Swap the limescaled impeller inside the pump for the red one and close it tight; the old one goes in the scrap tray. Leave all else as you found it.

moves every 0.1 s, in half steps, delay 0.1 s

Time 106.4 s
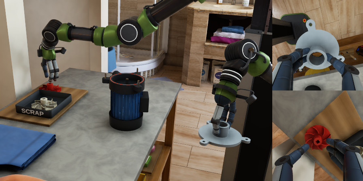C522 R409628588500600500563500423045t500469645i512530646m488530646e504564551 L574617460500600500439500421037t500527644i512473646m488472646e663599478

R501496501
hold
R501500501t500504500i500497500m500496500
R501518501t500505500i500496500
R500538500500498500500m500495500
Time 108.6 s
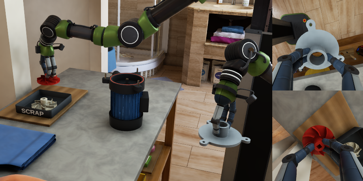C522 R409618580500600500567500426018t500485644i512519646m488519646e506567546 L574617460500600500439500421038t500528645i512473646m488473646e663599478

R505396374500482500500
R505394374499482499500t500523489m500479492
R505394374499482499500
R505394374499480499500
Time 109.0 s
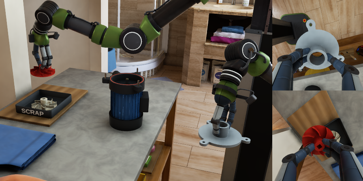C522 R409601559499600500574501433017t500485644i512519646m488519646e505568538 L574617460500600500439500421038t500528645i512473646m488473646e663599478

R504394371500480500500
R505394374500480500500
R506394372499480499500
R509396372499480499500
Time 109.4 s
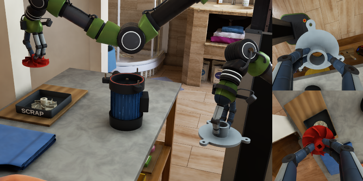C522 R409584538499600501581501442017t500485644i512519646m488519646e502564528 L574617460500600500439500421038t500528645i512473646m488473646e663599478

R517402369499480499500
R531416366500480500500
R547430364500478500500
R565450364500478500500
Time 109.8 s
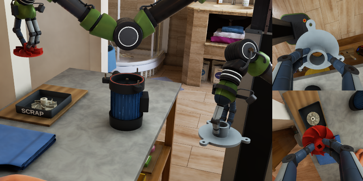C522 R411569516500600500587501451017t500485644i512519646m488519646e499559517 L574617460500600500439500421038t500528645i512473646m488473646e663599478

R579466366499476499500
R592482367499476499500
R599492371499476499500
R602496371500474500500
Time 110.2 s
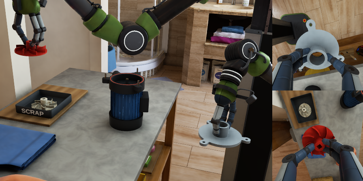C522 R424564493500600500593500464017t500485644i512519646m488519646e505563506 L574617460500600500439500421038t500528645i512473646m488473646e663599478

R604498372500474500500
R602498371500472500500t500522490i500479491m500479491
R602498374500472497500
R604500375500472497500
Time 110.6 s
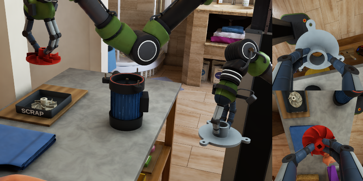C522 R440564471499600500598501479017t500485644i512519646m488519646e514568496 L574617460500600500439500421038t500528645i512473646m488473646e663599478

R608506382499472499500
R618522402500474500500
R627544429500476500500
R629568475499484499500
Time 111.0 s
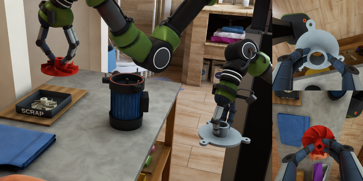C522 R458566451499600500600501494017t500485644i512519646m488519646e525573489 L574617460500600500439500421038t500528645i512473646m488473646e663599478

R622586515499490499500
R615596546
R609602562
R606604568
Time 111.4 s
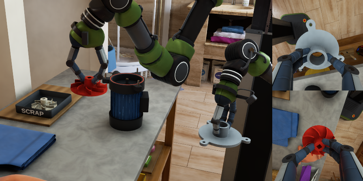C522 R478580453499600500600501500017t500485644i512519646m488519646e542587498 L574617460500600500439500421038t500528645i512473646m488473646e663599478

R600598565501498499500
R573568548
hold
Lt500471489m500526490
